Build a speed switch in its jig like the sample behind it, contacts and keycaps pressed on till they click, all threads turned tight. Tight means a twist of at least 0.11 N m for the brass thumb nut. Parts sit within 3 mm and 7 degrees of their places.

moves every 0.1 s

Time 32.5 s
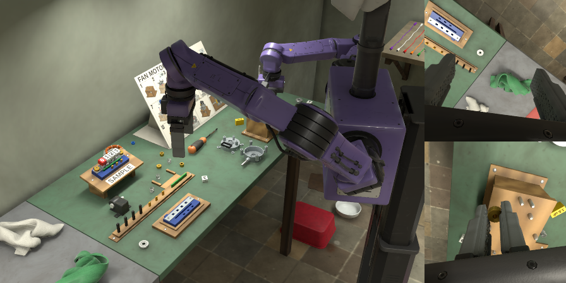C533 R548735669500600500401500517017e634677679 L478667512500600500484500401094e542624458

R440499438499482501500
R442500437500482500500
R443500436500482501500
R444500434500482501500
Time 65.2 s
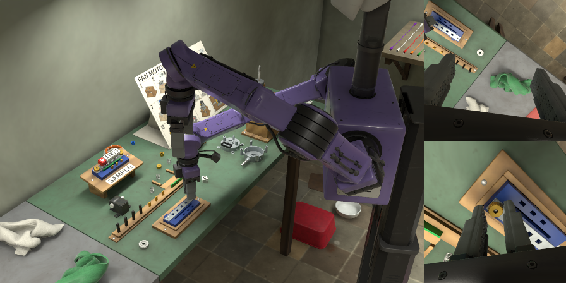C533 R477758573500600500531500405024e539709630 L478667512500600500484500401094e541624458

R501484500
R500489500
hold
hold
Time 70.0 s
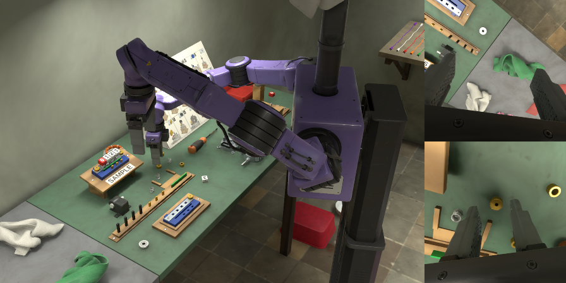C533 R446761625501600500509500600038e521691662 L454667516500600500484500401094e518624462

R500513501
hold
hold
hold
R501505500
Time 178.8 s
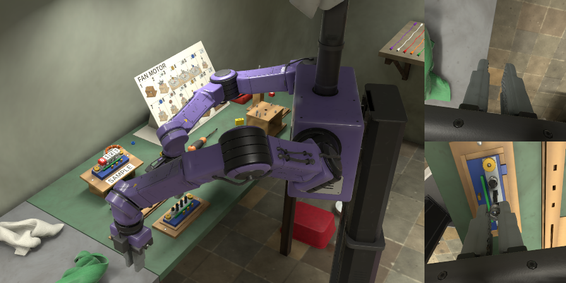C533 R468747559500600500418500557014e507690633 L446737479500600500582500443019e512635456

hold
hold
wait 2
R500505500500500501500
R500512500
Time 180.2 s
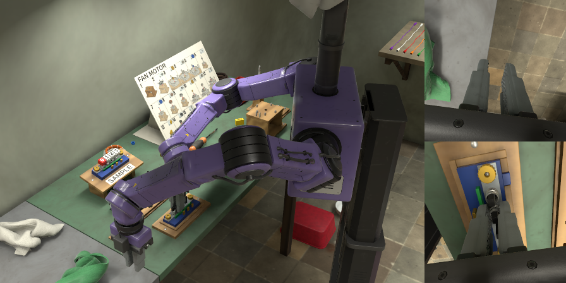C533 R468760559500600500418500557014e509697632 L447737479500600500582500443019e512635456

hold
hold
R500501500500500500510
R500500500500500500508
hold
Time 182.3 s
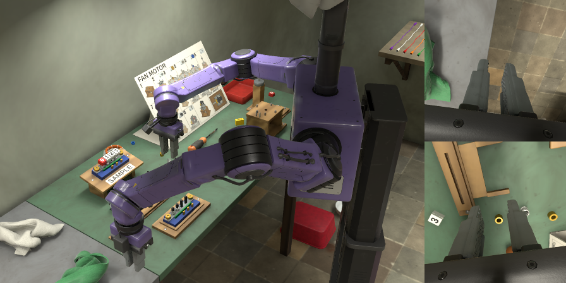C533 R458748620499600499418500557032e525687668 L446737479500600500582500443019e512635456

R491525560
R494534541e510513506
R497533522501500500500e504515500
R498526509e500512497
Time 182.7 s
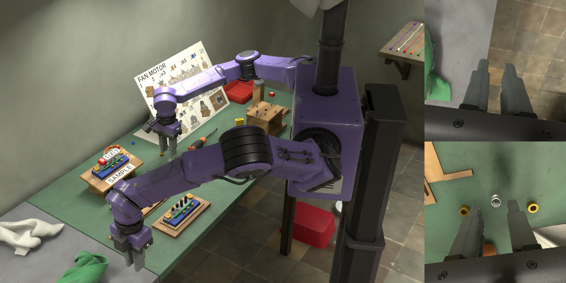C533 R456757633500600500418500557032e530690672 L446737479500600500582500443019e512635456

R499515502e500507498
Re500504499
hold
hold
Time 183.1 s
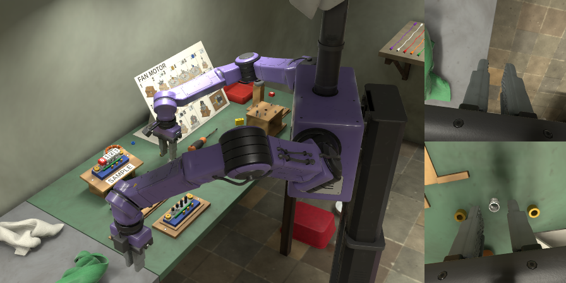C533 R456761634499600500418499557032e530691671 L446737479500600500582500443019e512635456

hold
R501505500
R502510500
R502515500500500499500
R501515500
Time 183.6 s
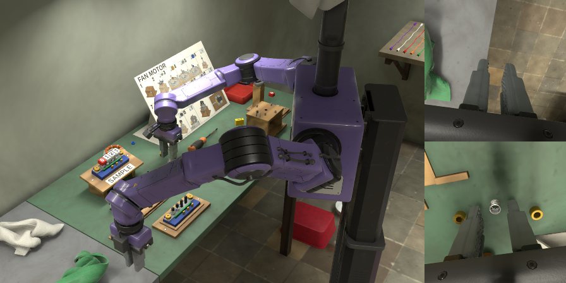C533 R456764634500600500418500557032e530693671 L446737479500600500582500443019e512635456

R500511500
hold
hold
hold
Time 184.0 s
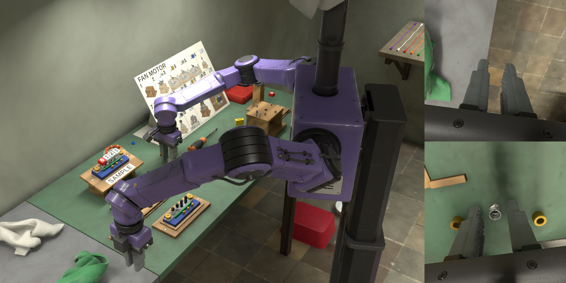C533 R456767634500600500418500557032e529694670 L446737479500600500582500443019e512635456

R500500500500500500468
hold
hold
hold
R500499500
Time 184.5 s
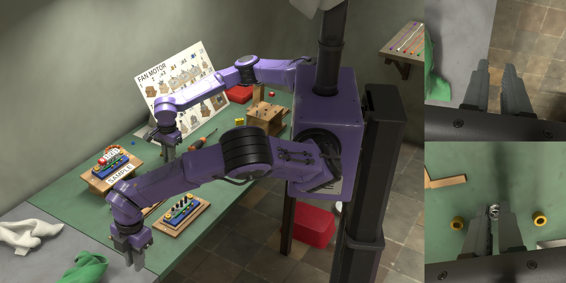C533 R456767634500600500418500557014e529694670 L446737479500600500582500443019e512635456

R500494500
R500486499
R501472497
R502459492
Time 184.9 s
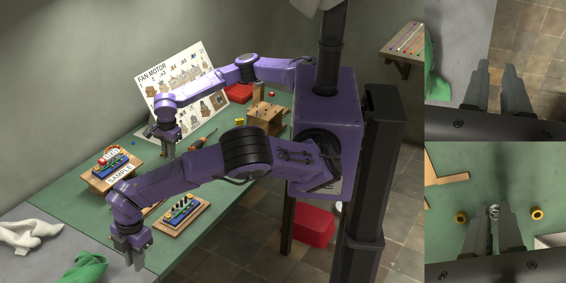C533 R456761633500600500418500557014e529692671 L446737479500600500582500443019e512635456

R505449478
R508446462
R512452445500500500500e485486489
R514462434
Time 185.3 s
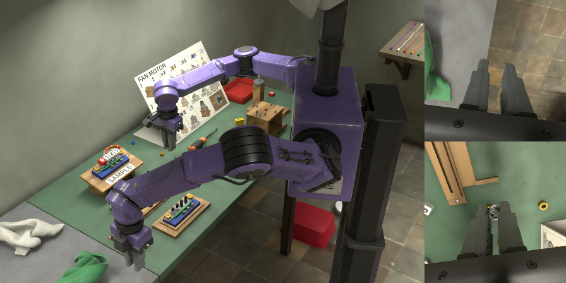C533 R459744620500600500418500557014e527685670 L447737479500600500582500443019e512635456

R516473426
R516480423
R516487422
R516492425
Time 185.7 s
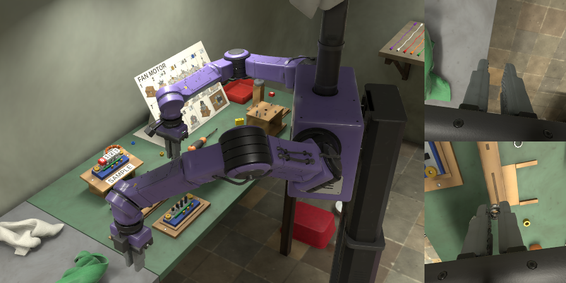C533 R464737594500600501418500557014e518683661 L446737479500600500582500443019e512635456

R515495434e477504462
R512497446e482506466
R508499461
R506501471
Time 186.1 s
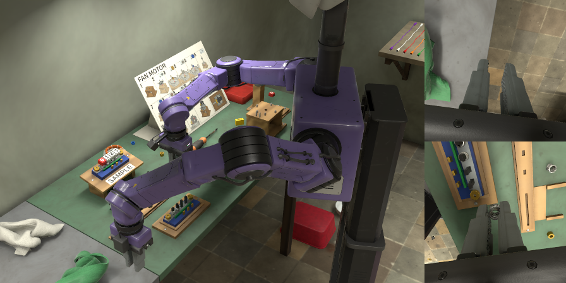C533 R468736576500600501418500557014e511684649 L446737479500600500582500443019e512635456

R506503473
R506508470
R506518470
R505527475
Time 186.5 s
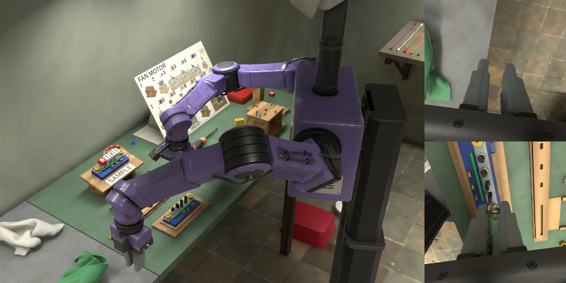C533 R470739567500600500418500557014e509686642 L446737479500600500582500443019e512635456

R504529485
R502524493
R501514499
hold
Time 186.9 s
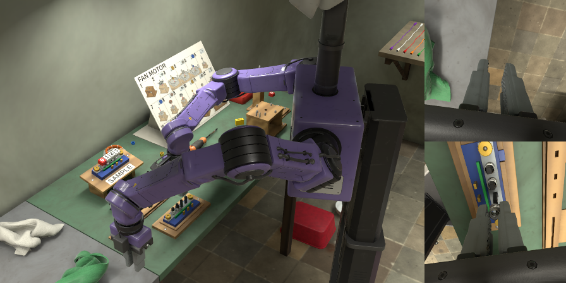C533 R471748564500600500418500557014e509691638 L446737479500600500582500443019e512635456

hold
R500500500
hold
R500501500
R500506501
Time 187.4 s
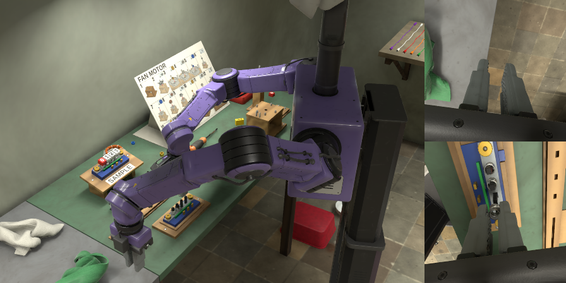C533 R471748564500600500418500557014e509691638 L446737479500600500582500443019e512635456

R500512501
R500521501
R500526500
R501526500
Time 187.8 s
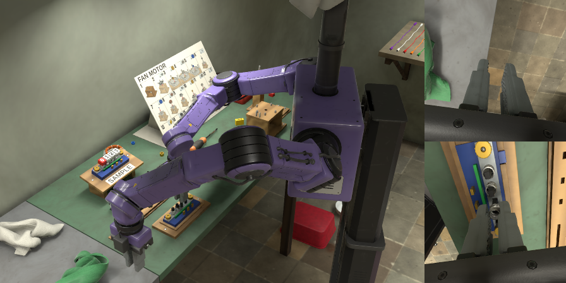C533 R471754564500600500418500557014e509694638 L446737479500600500582500443019e512635456

R500522500
R501514501
R500506500
hold
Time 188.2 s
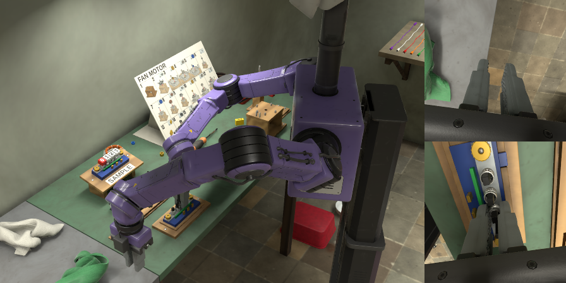C533 R471759564500600500418500557014e510697638 L446737479500600500582500443019e512635456

hold
R500500500500500500510
R500500500500500500508
hold
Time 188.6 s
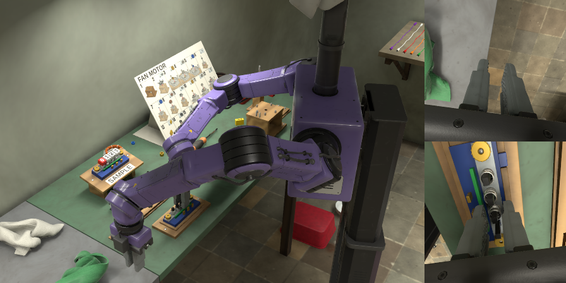C533 R471759564500600500418500557022e510697638 L446737479500600500582500443019e512635456

hold
R500498500 L500499501500501500500
R500493500 L500499505500503500500
R500485501 L500500511500507500500
R501470503500501500500e498488506 L500500522500515500500
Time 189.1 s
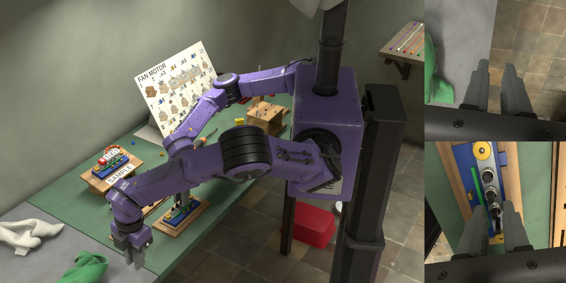C533 R471757564500600500418500557022e510696638 L446737480500600500580500440019e512635456

R502455508500503500500e498481511 L499500534500523500500
R505441520500509500500 L499500549500533500500
R509435533500514500500 L498499561500540500500e481506518
R514438549500521500500 L499499570500546500500e478508523
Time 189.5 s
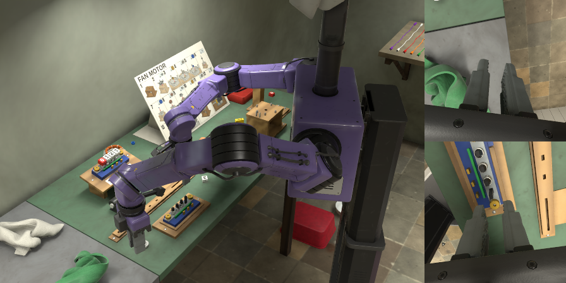C533 R473737571499600500425500566022e510688644 L446737498500600500550499414019e507635461

R518445560500526499500 L498499574500549500513e476510527
R521454569500530499500 L499500576501550500500e476511532
R523462574500532499500 L498500577501551500500e476513535
R525470578501534499500 L498500576501550500500e476516538
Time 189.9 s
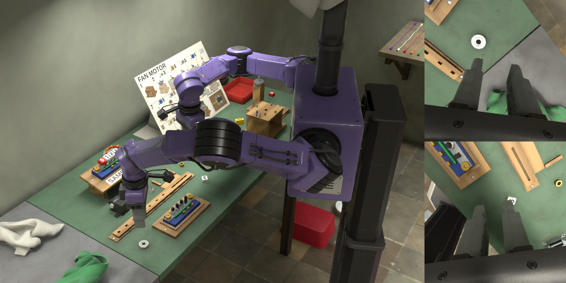C533 R479722594499600499451500587022e520681663 L445737523501600500493500400032e499639472

R527475579501535499500 L498500576501550500500e477519540
R529480580501536499500 L498501576501550500500
R530484580500536499518 L498502576501551500500
R531488581500537499500 L498505576501551501500
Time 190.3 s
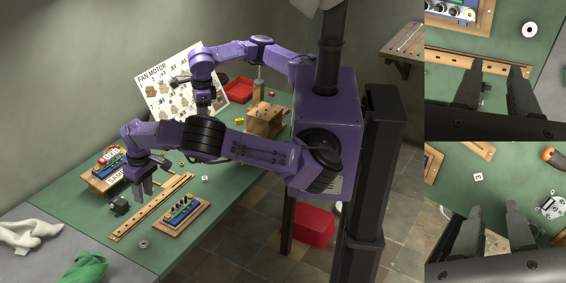C533 R489715620499600499490501600040e540678681 L444737549501600499438500421032e491646487

R532491581500537499500 L498508576501551501500e486531552
R533493581501537499500 L498512576501550501500e489538555
R534494581501537499500 L498518575501550500500
R535496580501537499500 L498527571501547500500
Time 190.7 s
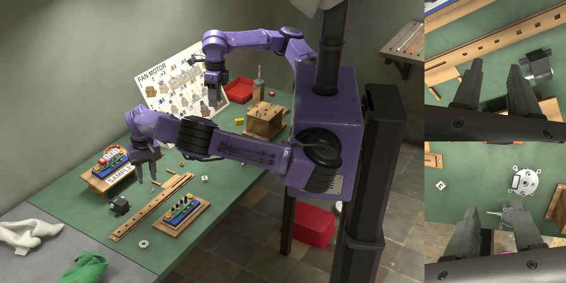C533 R500712648499600500533501594040e567675690 L444742575501600500405501469032e487658506

R536498580501537499500 L498536564501543501500
R538499579500537499500 L499543548501533501500
R538500579500537499500e564486489 L499546532500522502500
R539499578500537500500 L499539516500511501500
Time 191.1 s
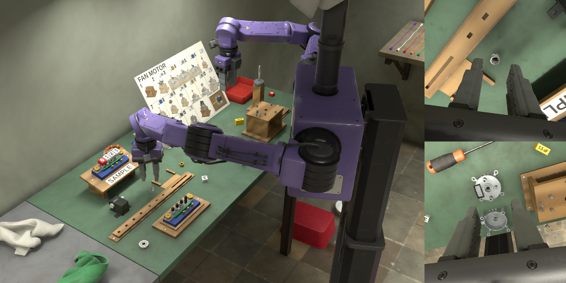C533 R512712674500600499569501572040e591671689 L444756591501600500400501507032e490674525

R540500577501537499500 L498529506
R541499576501537500500 L497516500
R542500576501537499500
R543500576501537500500
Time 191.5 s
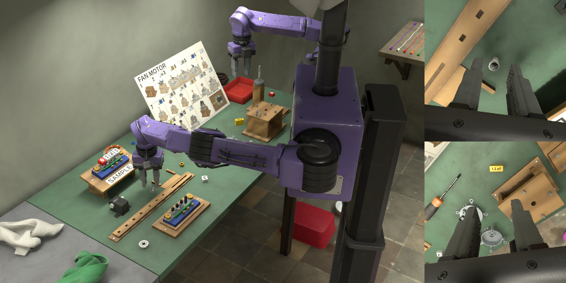C533 R526712700500600499593501536040e606668684 L444761592501600500400501509032e493681529

R544500576501537499500e517494491
R545501576501537499500
R545501575501537499500
R546504574501537500500
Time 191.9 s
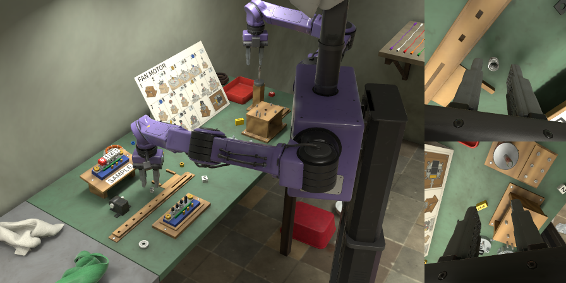C533 R540712725500600500600500494040e611667682 L443761592501600500400501508032e493680529

R546509573501536500500
R545521569500534500500
R542535563500531499500
R536552553501527499500e486510507
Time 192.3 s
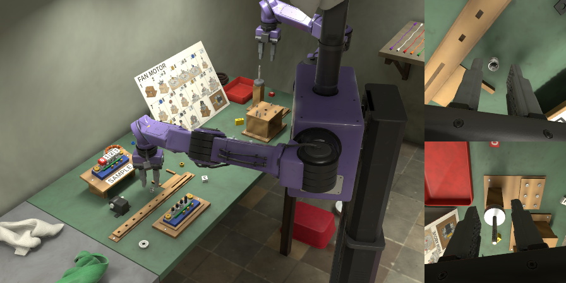C533 R555720748499600499590500456040e609669683 L443761592500600500400500508032e493680529

R529565543501522499500 L500500500
R522575531502516499500
R515579521501511500500
R509575512
